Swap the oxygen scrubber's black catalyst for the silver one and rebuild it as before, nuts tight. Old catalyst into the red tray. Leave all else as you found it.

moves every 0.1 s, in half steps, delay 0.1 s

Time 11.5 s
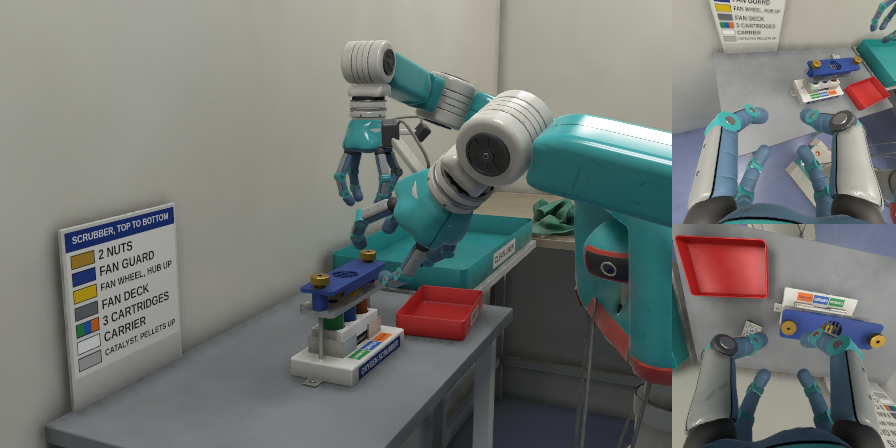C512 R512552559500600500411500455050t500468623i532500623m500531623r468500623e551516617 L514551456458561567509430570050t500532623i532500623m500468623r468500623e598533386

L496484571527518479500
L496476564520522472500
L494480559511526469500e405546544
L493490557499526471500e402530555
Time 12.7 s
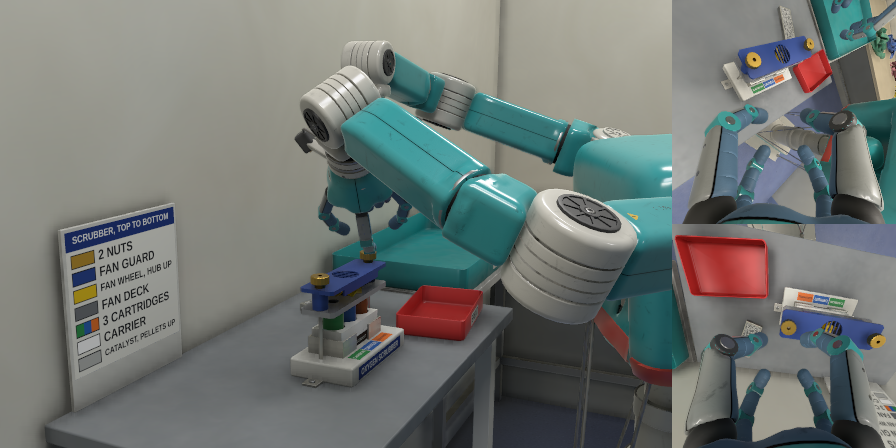C512 R512552559500600500411500455050t500468623i532500623m500531623r468500623e551516617 L509551494518576563499436577050t500532623i532500623m500468623r468500623e549540417

Re499502498 L471504558477544526500e459456587
L469502554480546530500e469460584
L474498549482546529500e478458579
L478496543482542527500e487464570
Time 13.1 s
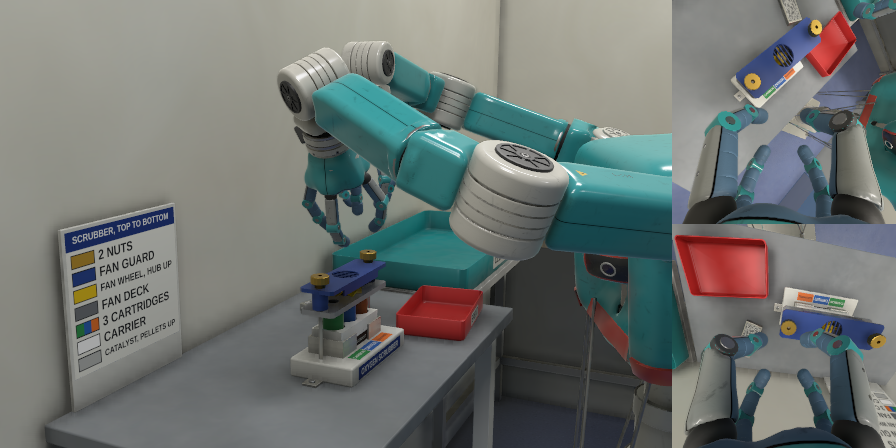C512 R512552559500600500411500455050t500468623i532500623m500531623r468500623e551516617 L503553505520588542533453582050t500532623i532500623m500468623r468500623e541530435

L481496538481540525500e489468569
L483492533482538523500e493468563
L487490530483534520500e498468558
L489490525483532518500e500472552
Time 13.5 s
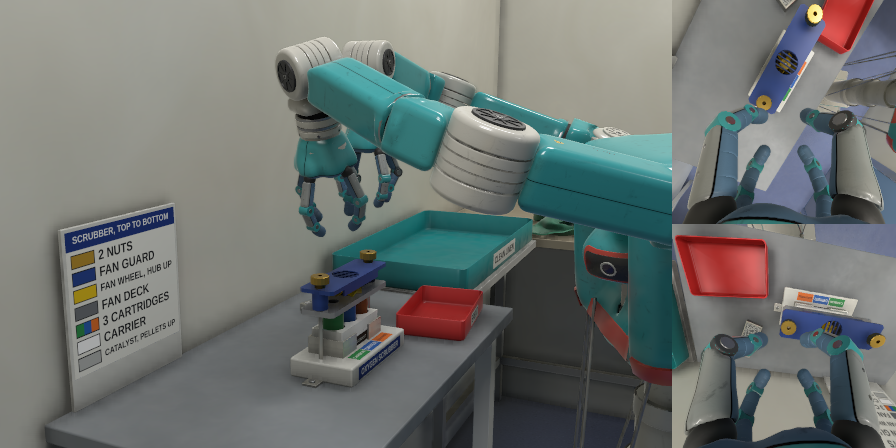C512 R512552559500600500411500455050t500468623i532500623m500531623r468500623e551515617 L498553513514596524564473572050t500532623i532500623m500468623r468500623e538523450

L490488522484528516500e503476547
L494486519485524513500
L494486515487522511500
L496488512486518509500
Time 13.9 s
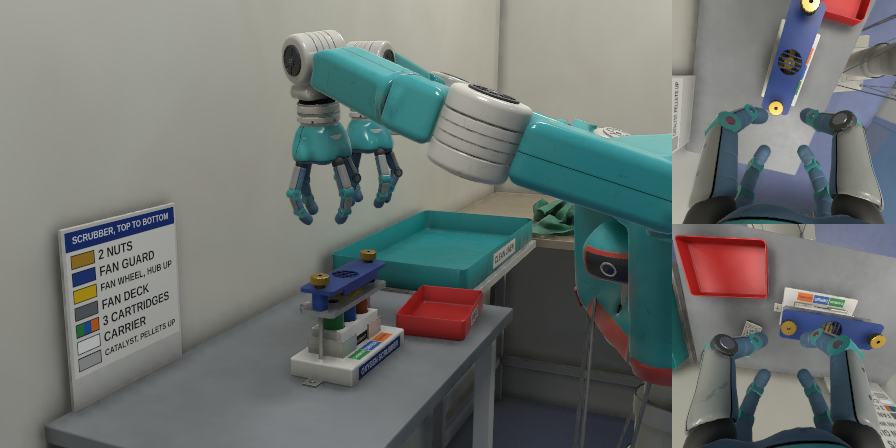C512 R512552559500600500411500455050t500468623i532500623m500531623r468500623e551516617 L495551518506599510581489558050t500532623i532500623m500468623r468500623e539517461

L497490509490514508500
L499490509492512507500
L499492504495508504500
L501492502497504503500
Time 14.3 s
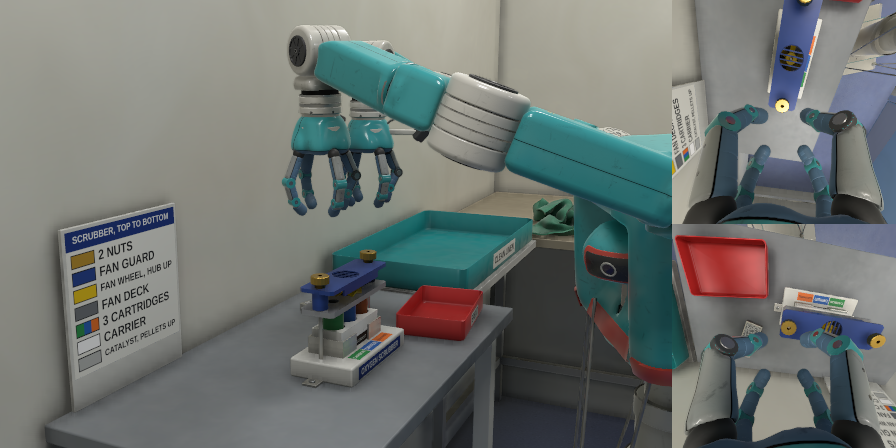C512 R512552559500600500411500455050t500468623i532500623m500531623r468500623e551516617 L494549520501600502587498548050t500532623i532500623m500468623r468500623e540515467

hold
hold
L503498501
hold
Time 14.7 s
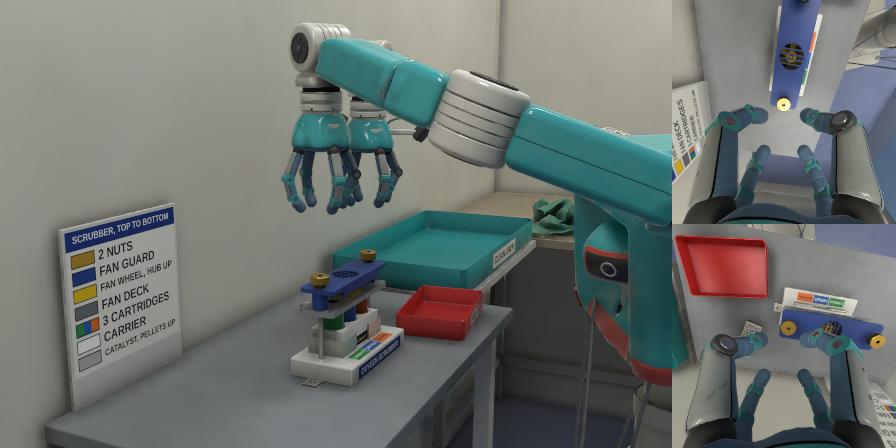C512 R512552559500600500411500455050t500468623i532500623m500531623r468500623e551516617 L494549520500600500588500547050t500532623i532500623m500468623r468500623e540514468

R502498499
R501514497 L501510497
R502534493500498500500 L501526496
R501560489 L498548494
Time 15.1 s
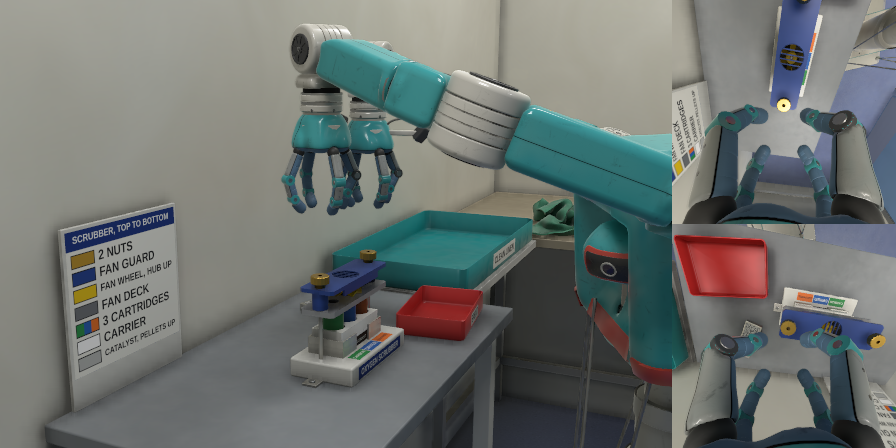C512 R512553559500600500411500455050t500468623i532500623m500531623r468500623e551516617 L494550520500600500588500547050t500532623i532500623m500468623r468500623e540515468

R501580489500498500500 L498568494e490530476
R500576494 L500578494
R501556497 L501576496
R504528499 L501558497500498500500
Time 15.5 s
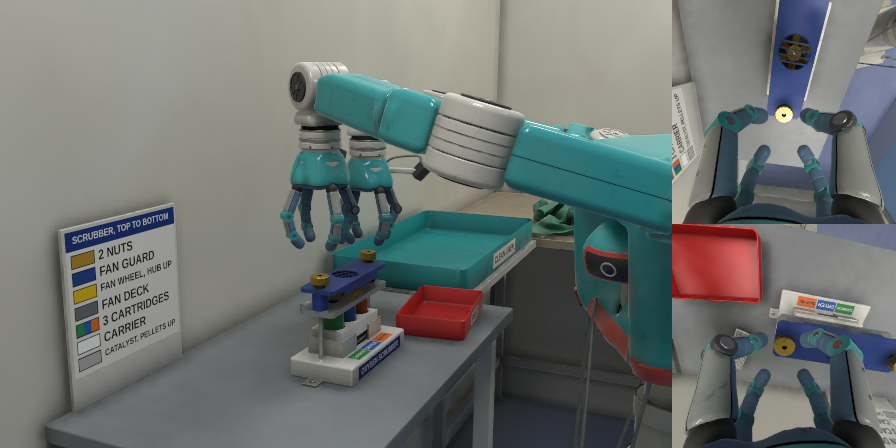C512 R511569557500600500412500453050t500468623i532500623m500531623r468500623e549524618 L493564519500600500588500547050t500532623i532500623m500468623r468500623e538521463

L502540499
L503520501
L502506499
hold
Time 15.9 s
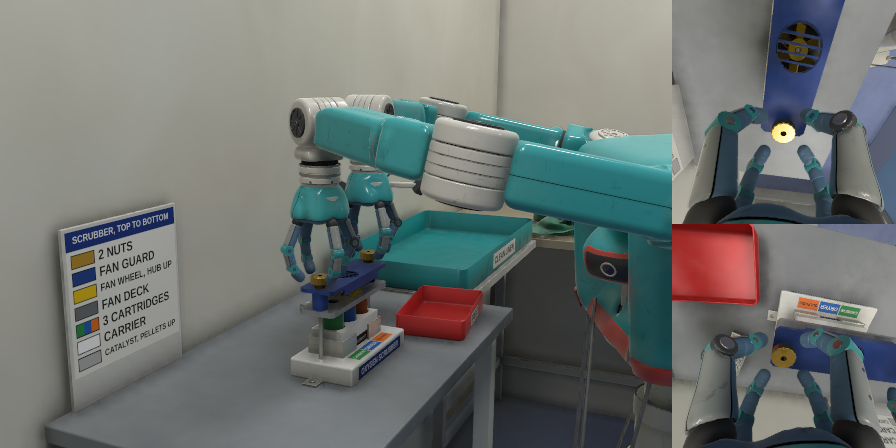C512 R512573557500600500412500453050t500468623i532500623m500531623r468500623e548526619 L493574519500600500588500548050t500532623i532500623m500468623r468500623e537526461

hold
hold
hold
R502500499t500505500i495500500m500495500r505500500 L503498501t500494500i495500500m500505500r505500500
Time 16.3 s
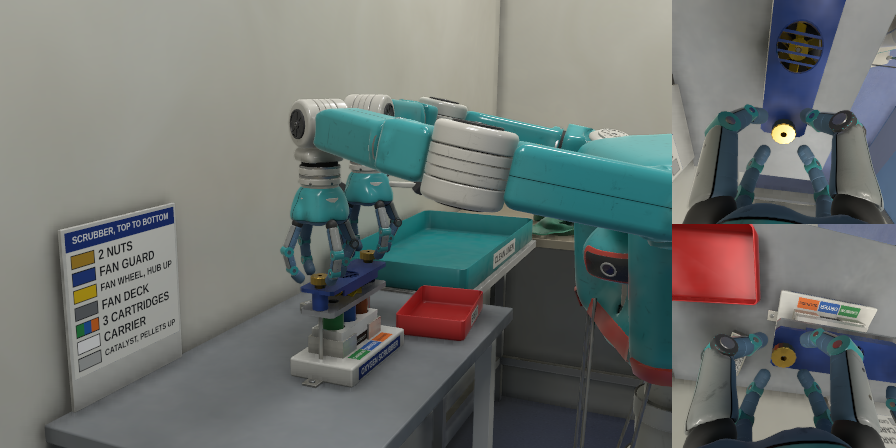C512 R512573557500600500412500453050t500468623i532500623m500531623r468500623e548526619 L493574519500600500588500548050t500532623i532500623m500468623r468500623e537526461

R502504499 L503502501
R502506499t500505500i495500500m500495500r506500500 L503504501t500494500i495500500m500505500r505500500
R504504499t500505500i494500500m500495500r506500500 L502504499t500494500i495500500m500505500r505500500
R504502499t500505500i495500500m500495500r505500500 Lt500494500i495500500m500505500r505500500
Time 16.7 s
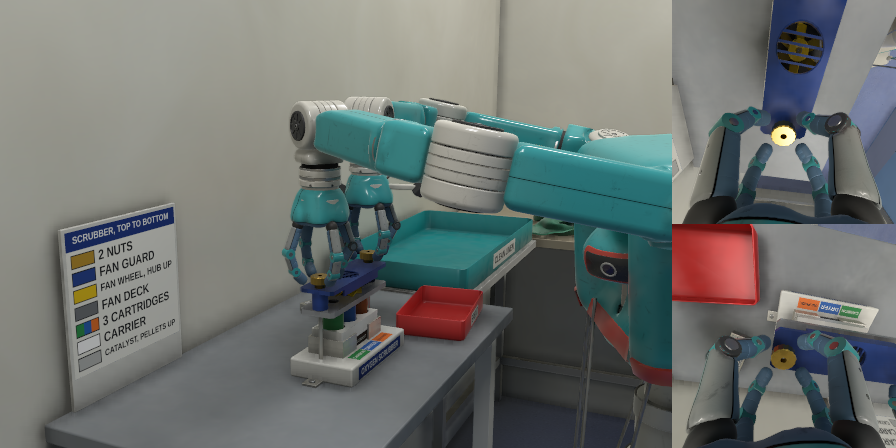C512 R512574557500600500412500453041t500473623i528500623m500527623r473500623e548527619 L493575519500600500588500548040t500526623i527500623m500472623r472500623e536527461

Rt500505500i494500500m500495500r506500500 Lt500494500i495500500m500505500r505500500
Rt500505500i494500500m500495500r506500500 Lt500494500i495500500m500505500r505500500
Rt500505500i494500500m500495500r506500500 Lt500494500i495500500m500505500r505500500
Rt500505500i494500500m500495500r506500500 Lt500494500i495500500m500505500r505500500
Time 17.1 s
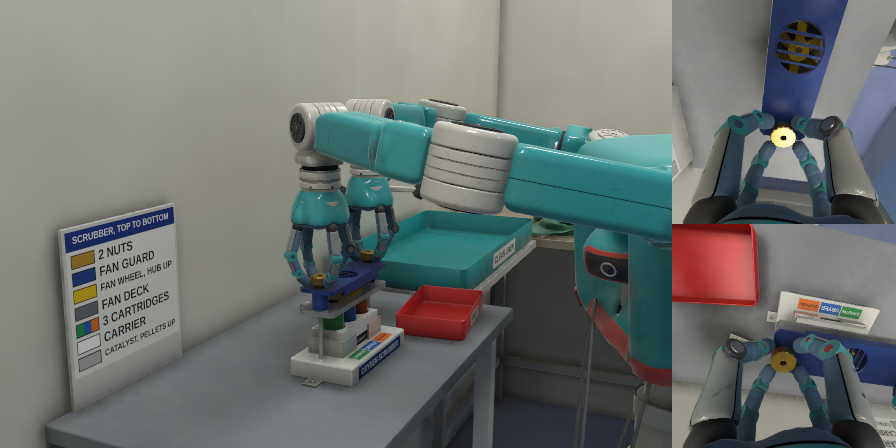C512 R512575557500600500412500453030t500479623i522500623m500522623r479500623e548527619 L493575519500600500588500548028t500519624i522500623m500478623r478500623e536527461

Rt500505500i494500500m500495500r501500500 Lt500499499i495500500m500505500r505500500
R502496499500494500500t500499500i494500500m500494500 L500496500500494500500t500500499i497500500m500501500r506500500
R502496499500486500500t500512494i482500491m500483491r520500490 L500498500500486500500t500492496i491500496m500509496r508500496
R503498501500472500500t500521487i471500479m500471480r533500479 L503498501500472500500t500478489i475500485m500526485r525500485
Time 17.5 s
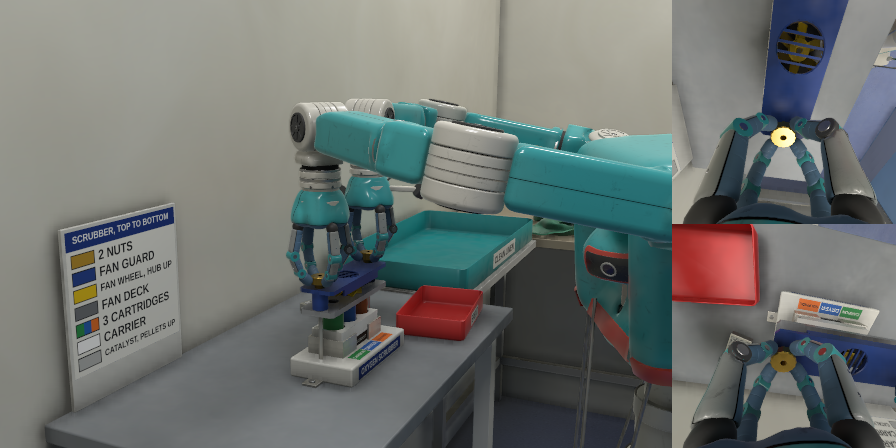C512 R512574557500600500412500452024t500481624i517500624m500519624r480500624e548527619 L493575519500600500587500549024t500518624i519500624m500481624r482500624e536527461

R503498501500458500500t500524485i469500476m500469477r535500476 L503498501500458500500t500473484i468500477m500533477r532500476
R503496501499434503500t500523485i468500475m500468476r535500474e501498504 L502496499501434502500r531500478
R502496499498412501500t500525483i465500472m500466473r537500471 L502496499501412502500t500474482i467500475m500535474r534500474
R502494499500402500500t500527480i463500467m500463468r540500466 L502494499502402499500t500471480i464500471m500537470r536500471
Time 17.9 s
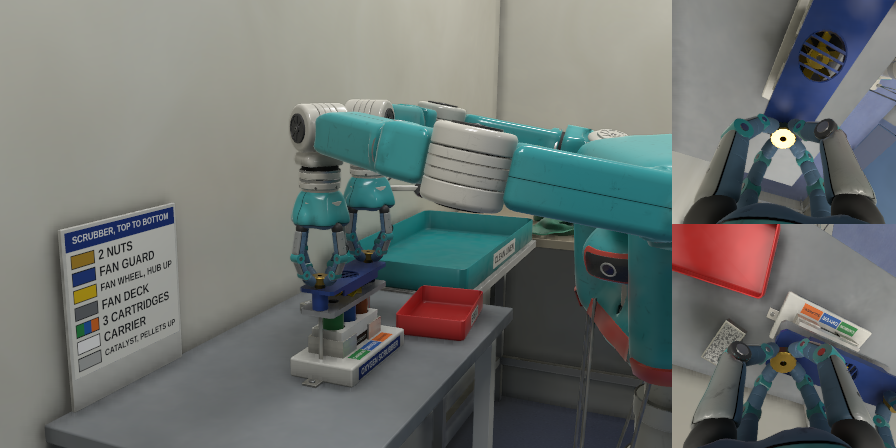C512 R512575557500600500432500427019t500484622i515500623m500516623r483500623e548528619 L493575519500600500567500574019t500515623i516500622m500482623r484500622e536527461

R502494499500408500500t500529479i461500465m500462466r541500464 L502494499502408499500t500469476i461500466m500540465r539500466
R502494499501442502500t500527481i463500468m500464469r539500468 L502494499500442500500t500471479i463500470m500538469r536500470
R502494499500478500500t500522486i468500476m500469477r533500476 L502494499500478500500t500476485i470500479m500532478r530500479
R502494499500496500500t500521487i469500477m500470478r532500477 Lm500531479
